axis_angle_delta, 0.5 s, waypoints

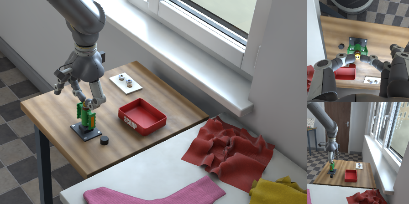R 511 -114 113, 0 0 -100, 38 93 0, 10, tips 0 -18 158, 30 99 175, 0 15 161, -30 97 176. Base. Camera -487 -713 1007, 74 29 -60, 42 -91 8

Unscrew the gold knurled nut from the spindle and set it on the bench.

position: 0.0 -0.3 0.0; rotation: 0.00 0.00 1.00 62.7; gripper: 0.0; thumb: 0.0 0.9 -0.5; index: 0.0 0.0 0.0; middle: 0.0 -1.6 -1.0; ring: 0.0 0.0 0.0
base: 0.0 0.0 0.0
